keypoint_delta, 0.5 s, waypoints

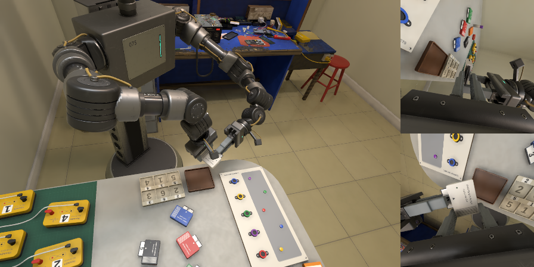R 79 660 504, 23 95 21, -67 31 -67, 49. L 134 651 509, -66 30 -68, -23 -95 -21, 14. Camera 801, 7 74 67, 100 -9 0

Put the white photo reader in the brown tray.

R497507498490508485501498504 L527484529501500499501500499
